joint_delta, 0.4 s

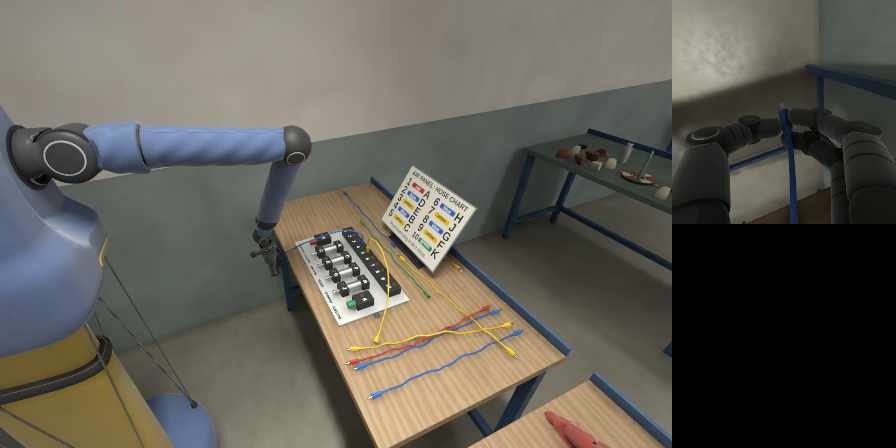R joints -9 87 -54 106 -13 -28 103, 356 -709 754, 25 -16 -96, 95 -17 27, 3, tips 0 -14 159, 15 14 162, -15 7 159. Torso joints 924. Base. Camera -902 -632 1847, 79 -24 -57, -31 -95 -2

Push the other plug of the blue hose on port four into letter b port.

R500504500504499499503497t500501499i500496498m500501501 B500500500
